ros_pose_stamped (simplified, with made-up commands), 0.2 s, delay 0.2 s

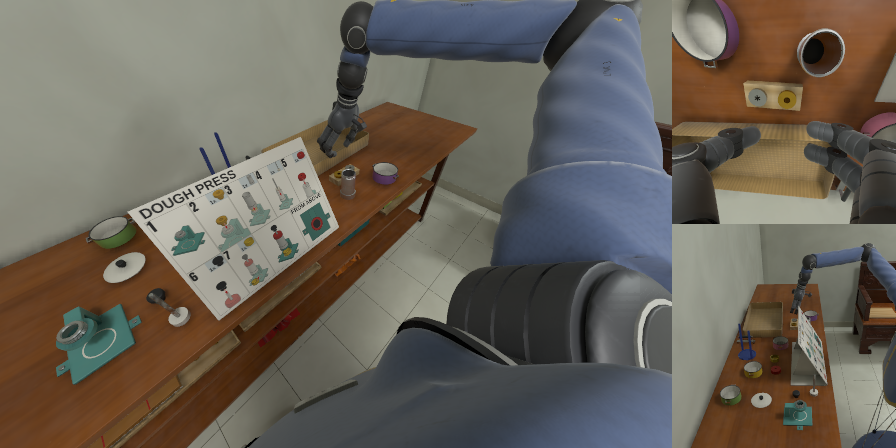R 771 -457 945, 29 -3 -96, -19 98 -8, 54, tips 0 -41 169, 15 36 163, -15 36 163. Base. Camera 123 -49 1353, 58 -36 -73, -52 -85 0
pose: {position: {x: 0.7709, y: -0.4575, z: 0.9455}, orientation: {x: -0.100, y: 0.984, z: -0.028, w: 0.145}}
gripper: {position: 0.0543}
thumb: {thumb_x: 0.0000, thumb_y: -0.0408, thumb_z: 0.1690}
index: {index_x: 0.0152, index_y: 0.0360, index_z: 0.1634}
middle: {middle_x: -0.0152, middle_y: 0.0360, middle_z: 0.1634}
base: {forward: 0.0000, left: 0.0000, turn_left: 0.000}

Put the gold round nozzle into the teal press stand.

pose: {position: {x: 0.7711, y: -0.4616, z: 0.9168}, orientation: {x: 0.044, y: 0.994, z: -0.005, w: 0.099}}
gripper: {position: 0.0520}
thumb: {thumb_x: 0.0000, thumb_y: -0.0377, thumb_z: 0.1612}
index: {index_x: 0.0152, index_y: 0.0371, index_z: 0.1629}
middle: {middle_x: -0.0152, middle_y: 0.0371, middle_z: 0.1629}
